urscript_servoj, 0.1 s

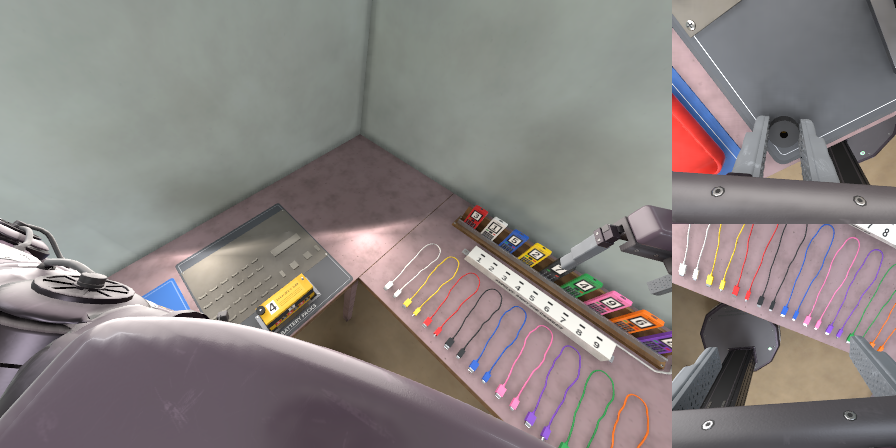R joints -19 130 25 116 -72 33 137, 418 -324 1256, 0 0 -100, 0 -100 0, 110. L joints 24 76 -109 114 -7 -37 124, 107 313 816, 0 0 -100, 43 -90 -1, 24. Torso joints 909. Base. Head 20 54. Camera 122 25 1610, 54 20 -81, 34 -94 0
servoj([-0.3368, 2.2613, 0.4404, 2.0245, -1.2629, 0.5764, 2.3882]) # right
rq_move(0) # right
servoj([0.4259, 1.3311, -1.9058, 1.9928, -0.1279, -0.6419, 2.1729]) # left
rq_move(198) # left
set_torso([0.909])
set_base([0.000, 0.000, 0.0000])
set_head([0.3511, 0.9496])

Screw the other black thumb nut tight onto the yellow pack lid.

servoj([0.4276, 1.3405, -1.9044, 2.0047, -0.1320, -0.6446, 2.1679]) # left
rq_move(214) # left
set_base([0.000, 0.000, -0.0001])
